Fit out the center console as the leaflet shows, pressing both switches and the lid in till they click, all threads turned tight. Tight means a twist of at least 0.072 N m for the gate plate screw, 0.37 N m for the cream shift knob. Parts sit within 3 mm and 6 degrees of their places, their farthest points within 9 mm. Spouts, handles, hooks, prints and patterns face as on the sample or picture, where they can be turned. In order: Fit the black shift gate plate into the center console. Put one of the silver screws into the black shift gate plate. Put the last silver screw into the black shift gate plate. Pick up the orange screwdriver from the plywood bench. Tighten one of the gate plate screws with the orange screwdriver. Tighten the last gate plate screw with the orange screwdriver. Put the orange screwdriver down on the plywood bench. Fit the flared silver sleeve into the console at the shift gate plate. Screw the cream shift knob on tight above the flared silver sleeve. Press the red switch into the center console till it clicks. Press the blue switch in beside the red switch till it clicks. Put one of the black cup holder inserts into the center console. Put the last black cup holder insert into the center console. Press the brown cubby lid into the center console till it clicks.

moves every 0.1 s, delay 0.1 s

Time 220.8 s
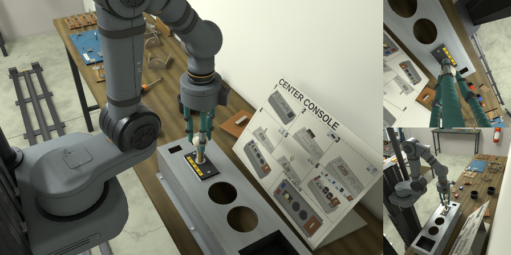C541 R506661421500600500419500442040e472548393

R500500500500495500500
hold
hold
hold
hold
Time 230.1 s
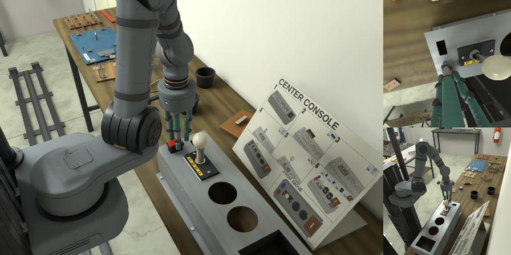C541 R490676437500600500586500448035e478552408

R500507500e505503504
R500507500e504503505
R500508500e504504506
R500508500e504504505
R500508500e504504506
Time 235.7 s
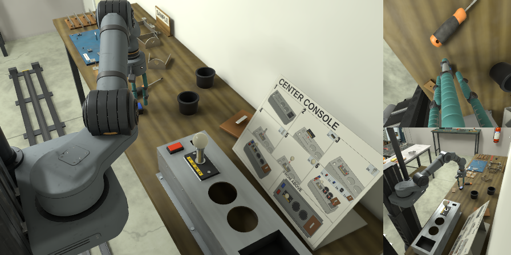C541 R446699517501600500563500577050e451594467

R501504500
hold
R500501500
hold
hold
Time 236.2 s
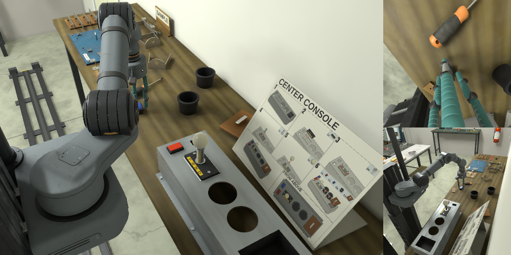C541 R446702517500600500563500577050e451596467

hold
hold
hold
hold
hold
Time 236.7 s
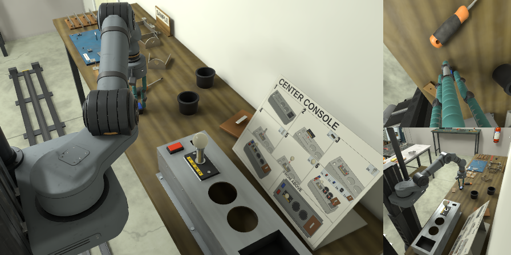C541 R446702517500600500563500577035e451596467

R500494500
R501488499500501500500
R505484494500508500500
R511482487500516500500
R520481477500518500500
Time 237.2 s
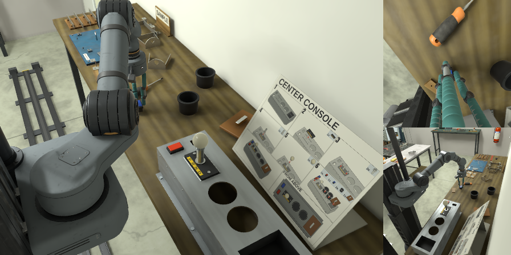C541 R447698516500600500567500574035e452592465

R527482468499517500500
R530483464499515500500
R531483463499513500500
R531484463499514500500
R531484463499516500500
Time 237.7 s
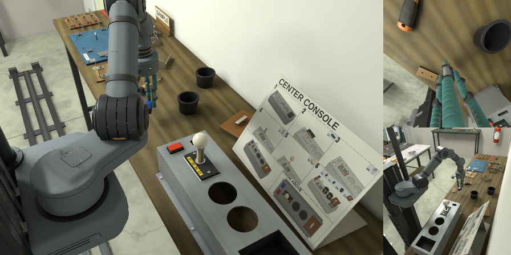C541 R461688500500600501586499550035e462577452

R530484464499517500500
R530484464499518500500
R530485464499519500500
R531485464499519501500
R531484464499518501500
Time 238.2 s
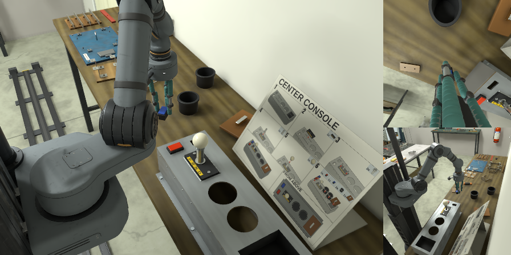C541 R478679480500600501598499519035e473565435

R531484464499518500500
R530485464499516500500
R530486464499515500500
R531489464499517500500
R531493465499519500500
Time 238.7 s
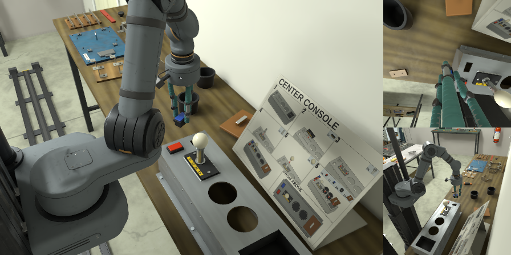C541 R494671462500600501599500490035e482557417

R525501471499521500500
R517509480499522500500
R508513491500517499500
R503512498500509499500
R500507499500504500500
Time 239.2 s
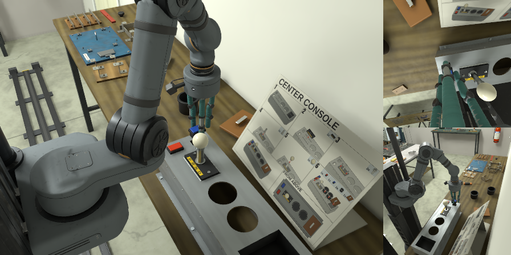C541 R507672447500600501587501451035e488556409

R500502500500501500500
hold
hold
R500503501
R499506500
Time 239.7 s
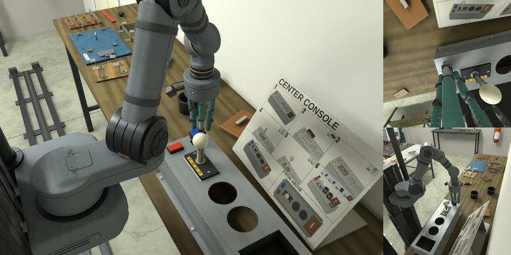C541 R507674446500600501586500448035e489556410

R499507500
R500506500
R500506500
R500506500
R500507500
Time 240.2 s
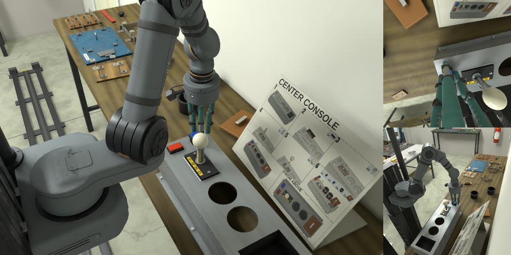C541 R507677447500600501586500449035e490558412

R500508500
R500508500
R500508500
R500508500
R500509500
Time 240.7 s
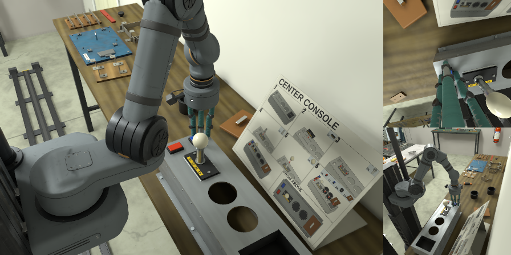C541 R507680446500600501586500449035e491559415

R500507500
hold
hold
R500504500
R500502500
R500501500
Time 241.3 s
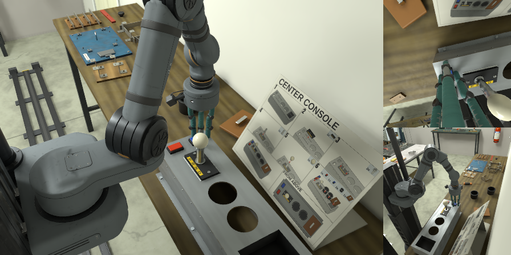C541 R507681446500600500586500448035e491560415

hold
hold
R500501500500500500512
hold
hold
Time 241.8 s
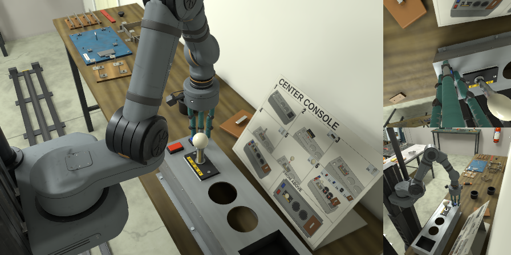C541 R507681447500600500586500448038e491559415

hold
hold
hold
hold
hold
R500495500
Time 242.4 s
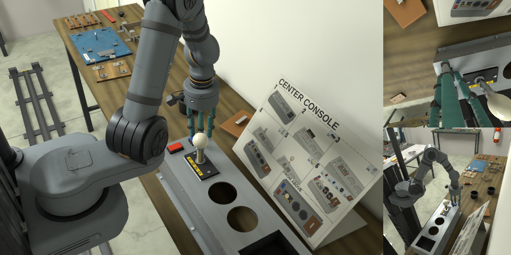C541 R507681447500600500586500448046e491559415

R500488501500499500500
R502478508500494500500
R503472515500490500540
R504471522500491500540
R504473525500493500540
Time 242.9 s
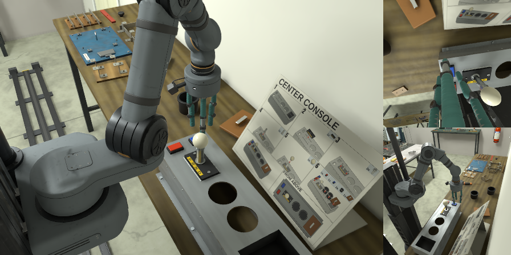C541 R508671451500600501590500457052e489557412

R504480520500495500540
R502488513500497500536
R502495506500498500500
hold
R500500500
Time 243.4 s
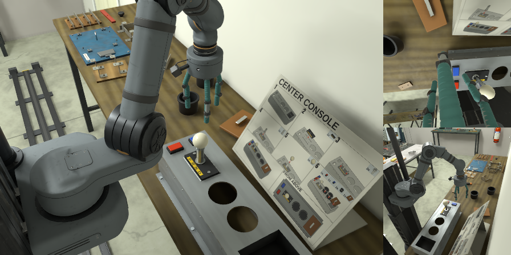C541 R509663459500600500593500464095e487557414

hold
hold
hold
B500502499
B501507495
R500500501 B501515490
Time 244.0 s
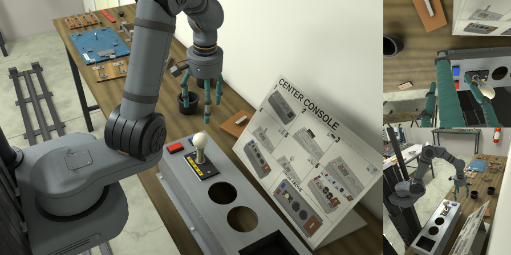C541 R509663459500600501593500463100e487557414

B499524485
B499532480
B500539475
B499545471
B497551467
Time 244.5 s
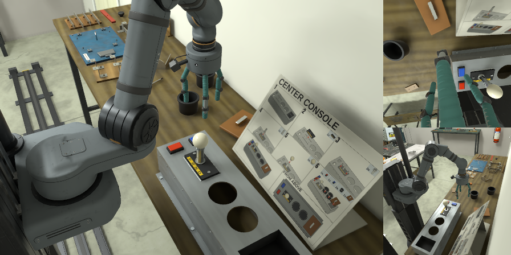C541 R509663466500600501591500458100e484557422

B495557464
B493562461
B492564459
B489566457
B486567456
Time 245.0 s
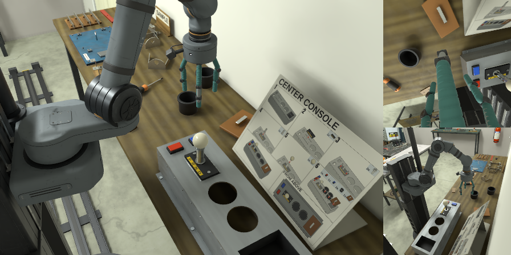C541 R506663480500600501584500445100e476557441

B485567456
B482566457
B480564458
B479560460
B478556461
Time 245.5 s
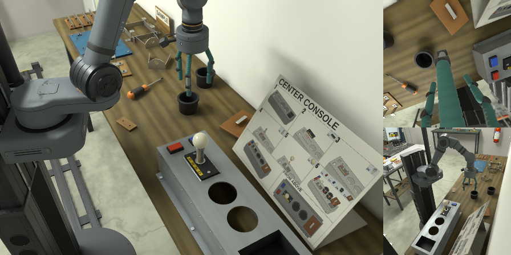C541 R500663495500600501573500432100e464557461

B479551464
B480545468
B481539472
B483533476
B486526481
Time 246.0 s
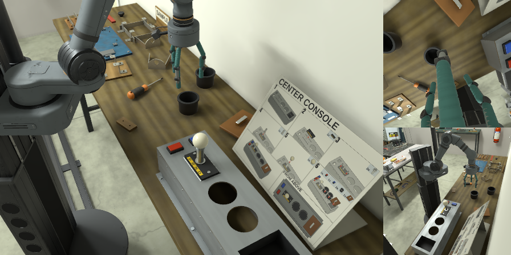C541 R493663505500600501564500423100e453557476

B489518486
B493511491
B498505496
hold
hold
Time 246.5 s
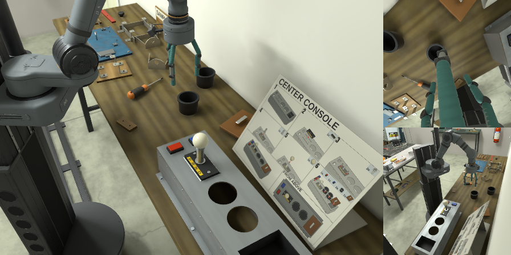C541 R490663508500600500560500420100e448557481

hold
hold
hold
hold
hold
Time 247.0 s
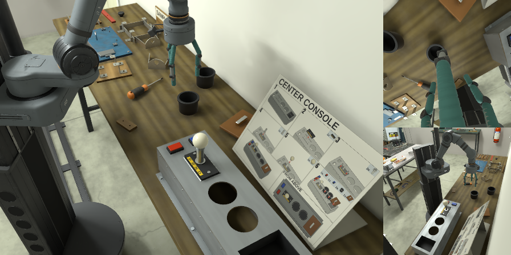C541 R491663508500600500560500420100e449557481

hold
R501506502500499500500
R503514506
R506526511500498500500
R509536514500497500500
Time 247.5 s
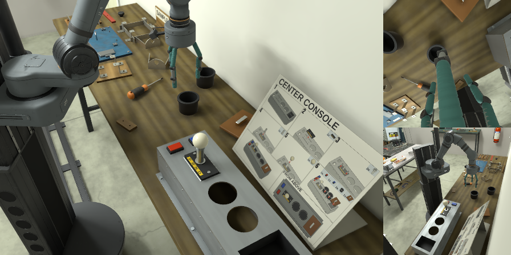C541 R492668510500600501561500421100e450558483

R509541515500495500500
R509540514500494500500
R506530509500494499500
R503519504500495499500
R500508501
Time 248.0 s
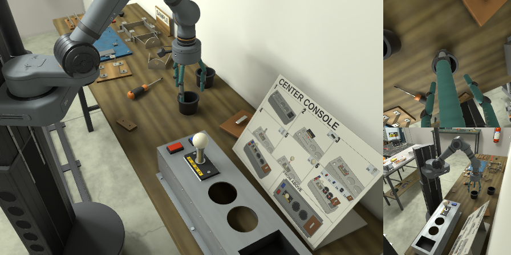C541 R496687516500600499568500427100e462569493

R500502500
R500500500
hold
hold
R502504502
R503509503501500500500
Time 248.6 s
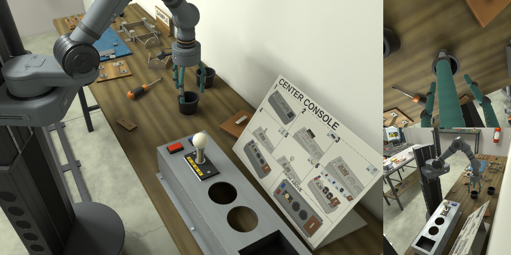C541 R495688516500600500569500428100e463570494

R503511503
R502510501500500500481
R500506500
hold
R500501500
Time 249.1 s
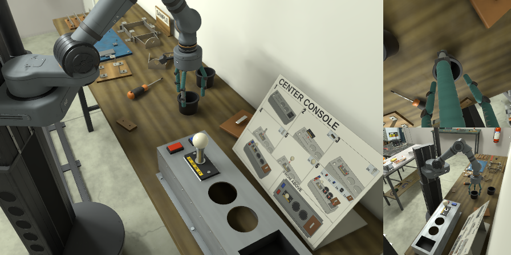C541 R497693517500600500569500428094e465574496

hold
hold
R500494500
R501485499
R502474493
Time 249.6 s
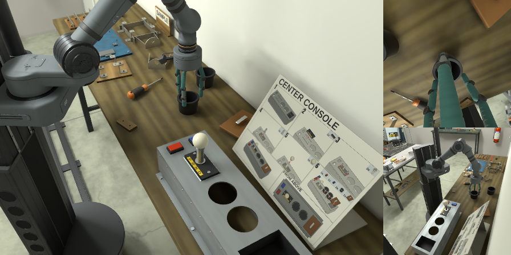C541 R497692517500600500569500428084e465573495

R505467485500499500500
R511469471
R517476459500498500500
R520481452
R520483451500498500500
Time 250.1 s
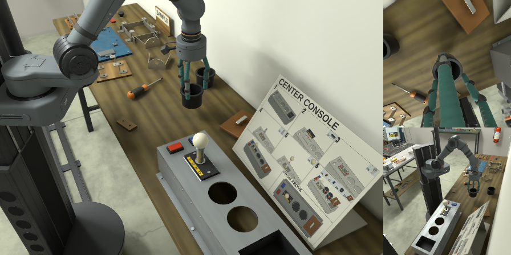C541 R501677506500600501571500429084e461565484

R519484452
R519484453499498500500
R519485453499497500500
R519485452
R519485451500498500500
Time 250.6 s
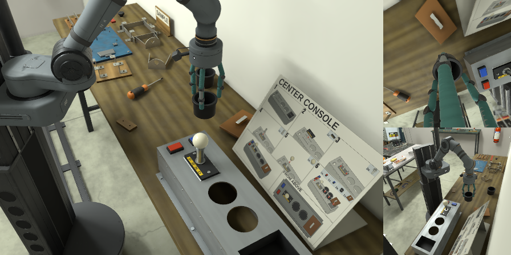C541 R512668479500600501574500432084e462564467

R520484452500497500500
R519484452
R518485452499498500500
R515485451499497499500
R513484450
